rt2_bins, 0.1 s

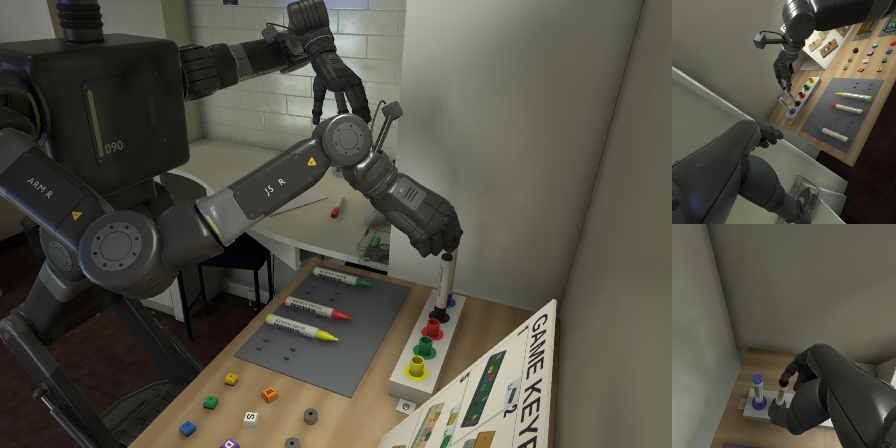R 613 88 163, 6 48 -87, 99 -16 -2, 22, tips 15 21 124, 15 73 125, 6 44 74, -10 41 66, -22 39 59. L 337 274 266, 0 -1 -100, -91 42 -1, 96, tips 15 12 123, 21 -106 124, 4 -106 125, -13 -107 122, -28 -104 102. Base. Camera 778 -550 513, -42 79 -45, 88 47 1

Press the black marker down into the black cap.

0 128 128 125 129 128 128 196 128 128 128 128 128 128 128 128 128 128 128 128 128 128 128 128 128 128 128 128 128 0 128 128 128 128 128 128 128 128 128 128 128 128 128 128 128 128 128 128
